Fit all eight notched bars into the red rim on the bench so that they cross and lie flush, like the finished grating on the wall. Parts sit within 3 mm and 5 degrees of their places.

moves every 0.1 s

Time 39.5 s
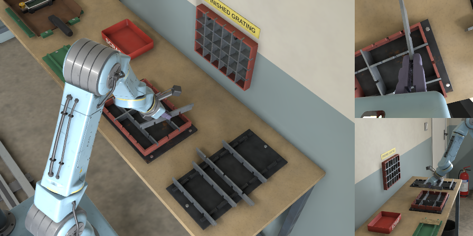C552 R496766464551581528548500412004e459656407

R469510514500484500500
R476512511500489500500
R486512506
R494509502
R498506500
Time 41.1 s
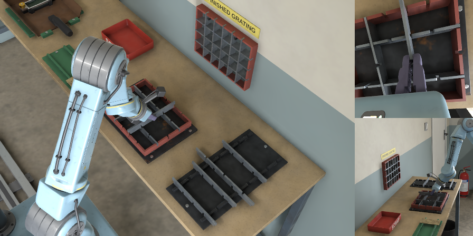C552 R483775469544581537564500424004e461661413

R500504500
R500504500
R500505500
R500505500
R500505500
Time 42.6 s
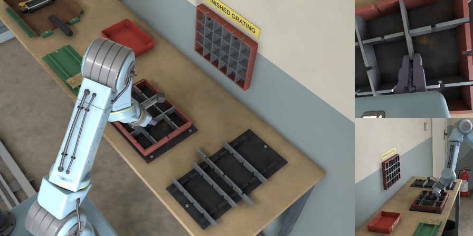C552 R483781469545581538564500423004e465665417

hold
hold
hold
hold
R501496500
R501491499
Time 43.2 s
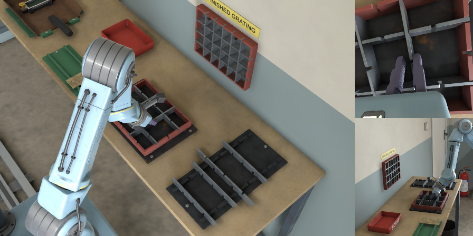C552 R483780469545581538564500423016e465665417

R502482498500501500500
R503474497500503500500
R508473492500508500500
R515479486500514501500
R520487482500518501500
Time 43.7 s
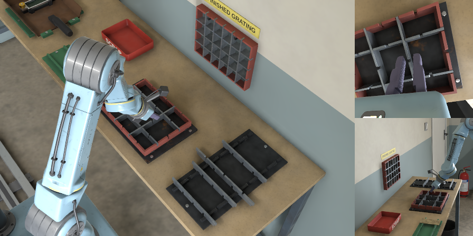C552 R486770467548581534558500418016e458657409

R522492479500519500500
R523496478499518500500
R524498477499518501500
R523499478500519501500
R522500478500519500500
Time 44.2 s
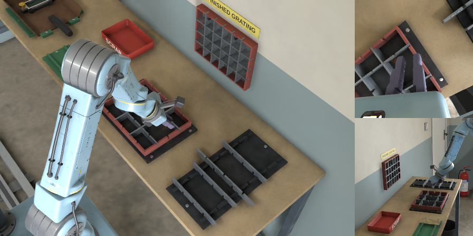C552 R499767454555582514523501403016e459656405

R522500478500519500500
R522500478500518500500
R522500477500518500500
R522500478500518500500
R522500478500519501500
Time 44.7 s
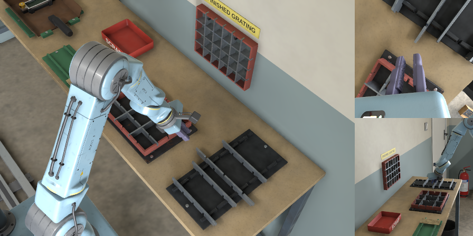C552 R510767443557582496491501400016e463657404

R522501478500519501500
R521500478500518500500
R521500478499518500500e515505495
R521500478500518501500
R521501478500518501500
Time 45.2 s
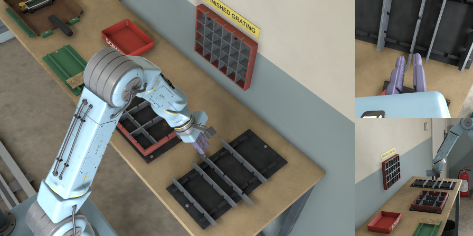C552 R524767430549583476454501411016e471659402

R520502478500518500500
R521503479500519500500
R521505479500518501500
R519508480500517501500
R515510484500512500500
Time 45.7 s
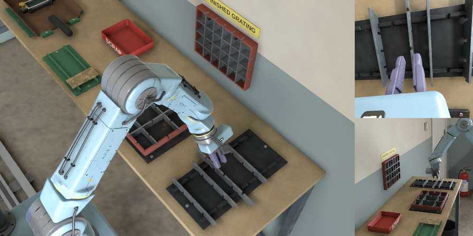C552 R535769418537584461427500432016e480664401

R510511490500506500500
R505509496500502500500
R502506498
R500503499
hold
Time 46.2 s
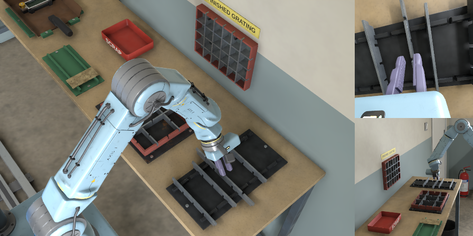C552 R538773415535584459423500436016e483666402

hold
hold
hold
R500505502
R500511503
R501514502500501499500
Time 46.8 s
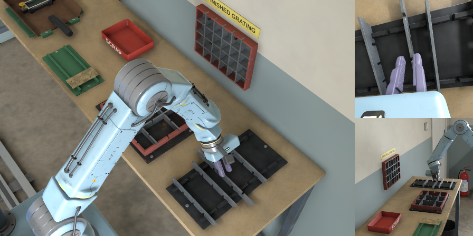C552 R538776416535584459423500436016e484668403

R501514501
R501512501
R501509501
R501505501
R500503501
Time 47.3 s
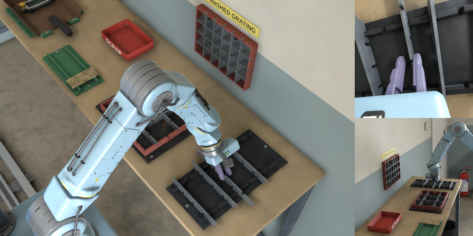C552 R538781417535584458423501436016e487671406

hold
R500501500
hold
hold
R500499500500500500484
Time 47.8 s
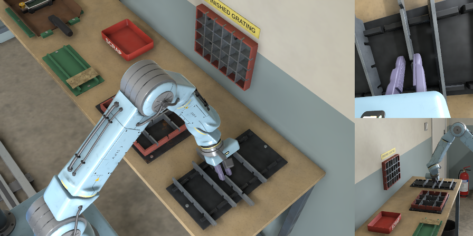C552 R538782417535584458423501436016e487672406

hold
R500500500
hold
hold
hold
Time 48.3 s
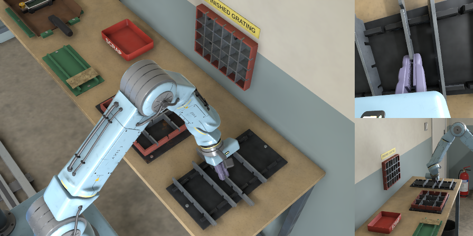C552 R538781417535584458423501436005e487672406

R500499500
R500492500
R500483500
R496472504
R490466510
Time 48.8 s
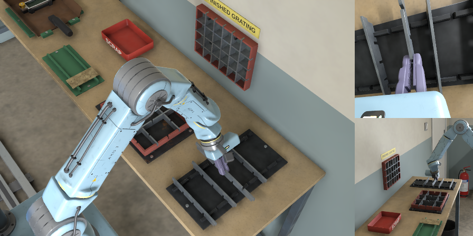C552 R537773418535584459423501436004e484668404

R478471521
R467482531
R461492538
R460497539
R459499539500499501500
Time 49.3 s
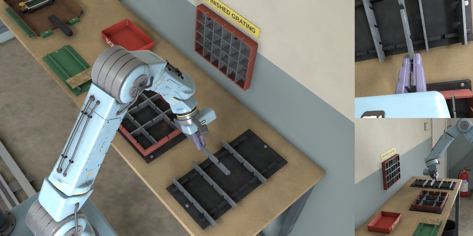C552 R518766435535584459423501436004e473663408

R459500539
R460500538
R460500538
R460500539
R460500539e488510522
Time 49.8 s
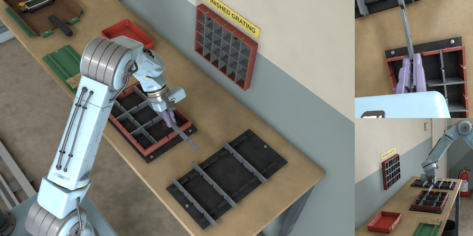C552 R496766456535584459423501436004e464666419

R460502538e488512522
R460503537e486514524
R465507533
R472510527
R482512517
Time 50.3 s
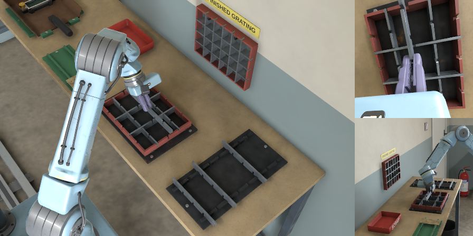C552 R477770474535584459423500436004e457674432

R490512509
R496509504
R499505502
hold
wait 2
R500500500
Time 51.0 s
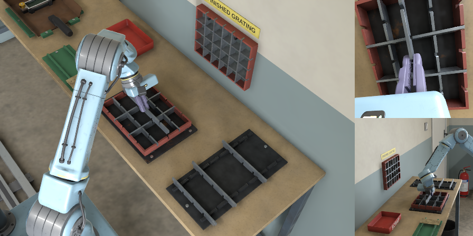C552 R475773475535584459423500436004e457677435

R501502500
R501504500499500499500
R500504500
R499505500500500500500
R500505500
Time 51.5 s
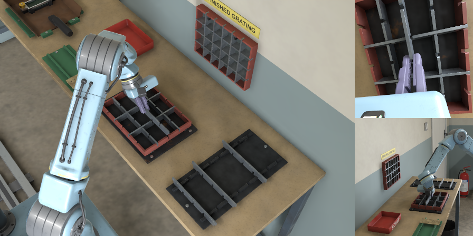C552 R476775475535584458423500436004e457678436

R500505500
R500504500
R500504500
R500505500
R500505500
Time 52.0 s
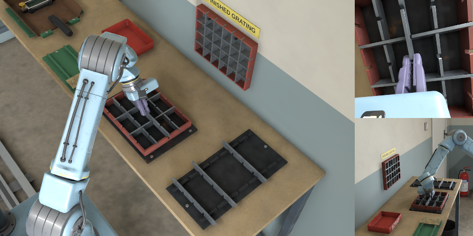C552 R476778475535584459423500436004e457680437

R500505500
R500506500
R500506499
R500505499
hold
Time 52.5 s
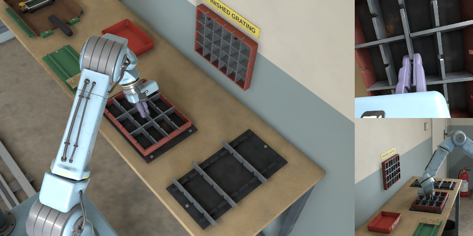C552 R476781475535584459423501436005e458681438

hold
hold
R500501500499500499510
hold
hold
hold
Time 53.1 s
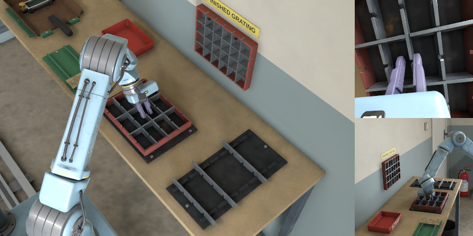C552 R476781475535584459423501436016e458681438

R500497499
R499491499
R499482497
R501474495
R507472485
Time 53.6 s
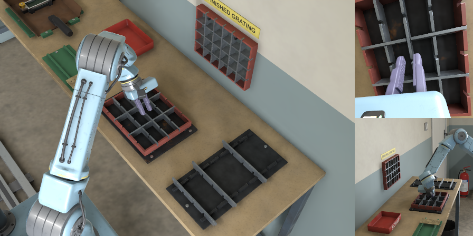C552 R475776474535584459423501436016e456677435

R515477469
R520486456
R522493450500500501500
R523498449
R524499449
